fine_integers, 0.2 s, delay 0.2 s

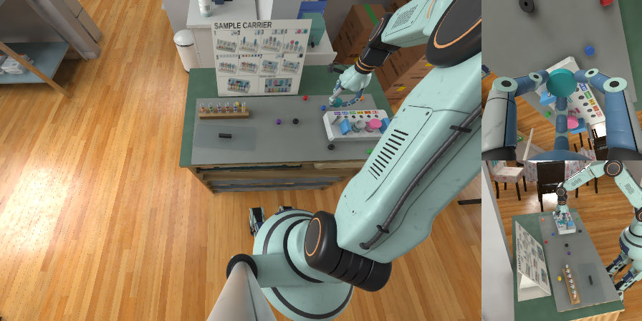R 477 -209 969, 0 0 -100, 48 -88 0, 42, tips 0 -29 146, 25 14 146, -25 14 146. Base. Camera 29 208 1493, 36 -2 -93, -4 -100 0
47693,-20886,96877,30418,7728,-28,4164,0,-2916,14623,2482,1432,14609,-2495,1408,14605,0,0,0

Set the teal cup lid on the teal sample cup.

42516,-29256,98012,30676,6463,-99,2663,0,-2286,14430,1647,926,14309,-1744,1003,14369,-23,16,-3
